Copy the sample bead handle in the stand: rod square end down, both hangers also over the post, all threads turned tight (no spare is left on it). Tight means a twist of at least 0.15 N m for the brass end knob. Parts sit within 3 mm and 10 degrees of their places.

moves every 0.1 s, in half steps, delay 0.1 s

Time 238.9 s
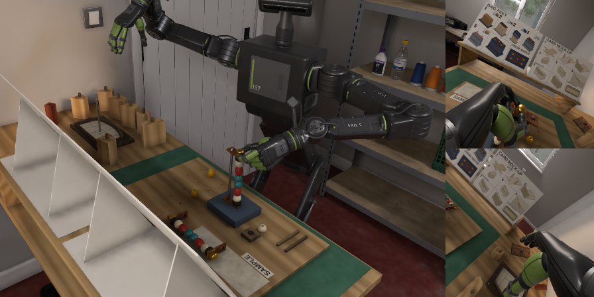C530 R428607598500600500440500420096t515488623i521606624m504606625r487607622l472604602e441607676 L519653503416544533537500593008t518469608i518437609m507455562r490457556l478459551e644627518

L507500504500496500500
L507500504500492500500
L507500504500490500500
L507500504500490500500
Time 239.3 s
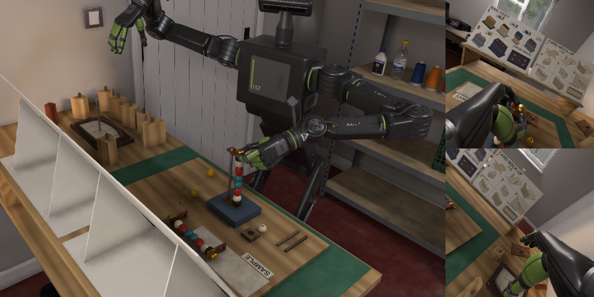C530 R428607598500600500440500420096t515488623i521606624m504606625r487607622l472604602e441607676 L519653503415543530533501594007t518469608i518436609m507455562r490457556l478459551e644628518

L507500504500492500500
Li505524485
hold
hold
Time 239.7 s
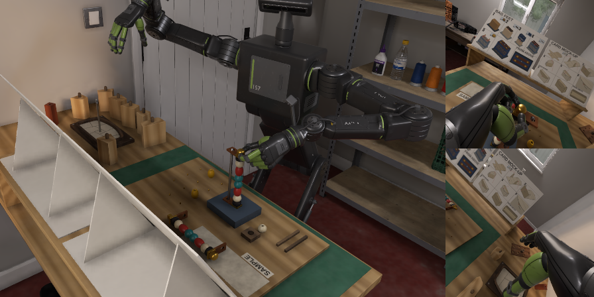C530 R428607598500600500440500420096t515488623i521606624m504606625r487607622l472604602e441607676 L520653503414543526529501596007t518468608i518436609m507455562r490457556l478459551e644629518

Lt500487492i502513493
Lt500499500i500501500
Lt500502500i500498500
Lt500505500i500496500
Lt499509500i499492499m500501503r500501502l500501501
Li499493498m500501507r500503503l501503503
